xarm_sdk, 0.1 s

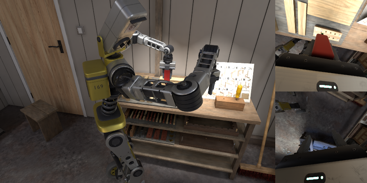R 400 -299 1134, 0 0 -100, 100 0 0, 70. L 458 184 983, -1 -2 -100, 83 -55 0, 42. Base. Camera -117 -896 1620, 25 81 -53, 94 -32 -4
right.set_servo_cartesian([399.5, -299.5, 1134.1, -180.0, 0.2, 89.9])
right.set_gripper_position(541)
left.set_servo_cartesian([458.0, 183.5, 983.2, 179.9, 1.2, 56.6])
left.set_gripper_position(323)
base.move(0.0, 0.0, 0.0)

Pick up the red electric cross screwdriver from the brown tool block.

right.set_servo_cartesian([399.4, -299.9, 1134.1, -180.0, 0.2, 89.9])
left.set_servo_cartesian([458.0, 183.5, 976.2, 179.9, 1.1, 56.6])
left.set_gripper_position(245)
base.move(-0.3, 0.0, 0.0)
